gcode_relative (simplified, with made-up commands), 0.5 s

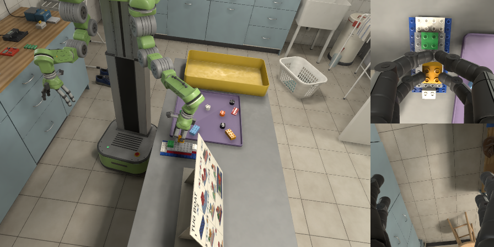R 428 -166 107, 0 0 -100, 0 100 0, 126, tips 18 -74 147, 18 74 147, -18 74 147, -18 -74 147. L 485 517 109, 2 -20 -98, -99 -15 1, 1, tips 18 10 144, 18 -6 142, -18 -17 146, -18 17 146. Base. Camera 1301 673 1044, -69 -11 -71, -24 97 8

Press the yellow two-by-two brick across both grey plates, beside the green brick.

T1 G91 G1 X-0.4 Y0.1 Z0.2
T2 G91 G1 X3.7 Y-2.4 Z-11.9 A0.0 B0.0 C0.0 S0.2
